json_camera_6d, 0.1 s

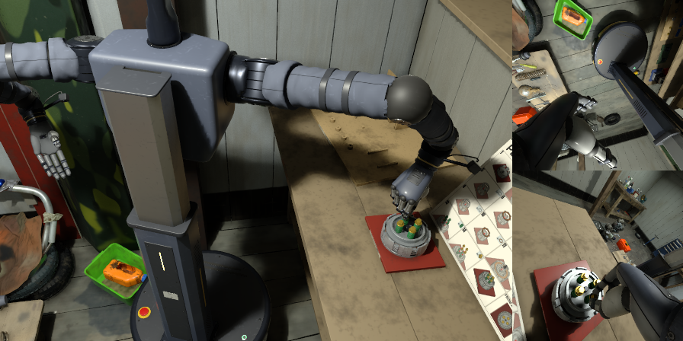R 402 115 1192, 1 73 69, -72 48 -50, 0, tips 15 35 125, 16 56 126, 7 44 66, -10 42 58, -22 41 53. L -576 -33 1333, 59 61 -52, 9 -70 -71, 96, tips 15 12 123, 21 -106 124, 4 -106 125, -13 -107 122, -28 -104 102. Base. Camera 1798, -1 -73 -69
{"right": {"position": [0.402, 0.115, 1.192], "rotation": [0.694, 0.490, -0.528, -0.720, 0.481, -0.500], "gripper": 0.000, "thumb": [0.015, 0.035, 0.125], "index": [0.016, 0.056, 0.126], "middle": [0.007, 0.044, 0.066], "ring": [-0.010, 0.042, 0.058], "little": [-0.022, 0.041, 0.053]}, "left": {"position": [-0.576, -0.033, 1.333], "rotation": [0.801, -0.371, 0.471, 0.094, -0.699, -0.709], "gripper": 0.096, "thumb": [0.015, 0.012, 0.123], "index": [0.021, -0.106, 0.124], "middle": [0.004, -0.106, 0.125], "ring": [-0.013, -0.107, 0.122], "little": [-0.028, -0.104, 0.102]}, "base": [0.000, 0.000, 0.000]}

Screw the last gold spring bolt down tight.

{"right": {"position": [0.403, 0.116, 1.193], "rotation": [0.695, 0.489, -0.527, -0.718, 0.483, -0.500], "gripper": 0.000, "thumb": [0.020, 0.060, 0.115], "index": [0.021, 0.032, 0.115], "middle": [0.007, 0.044, 0.065], "ring": [-0.010, 0.043, 0.058], "little": [-0.022, 0.041, 0.053]}, "left": {"position": [-0.576, -0.033, 1.333], "rotation": [0.801, -0.371, 0.471, 0.094, -0.699, -0.709], "gripper": 0.096, "thumb": [0.015, 0.012, 0.123], "index": [0.021, -0.106, 0.124], "middle": [0.004, -0.106, 0.125], "ring": [-0.013, -0.107, 0.122], "little": [-0.028, -0.104, 0.102]}, "base": [0.000, 0.000, 0.000]}
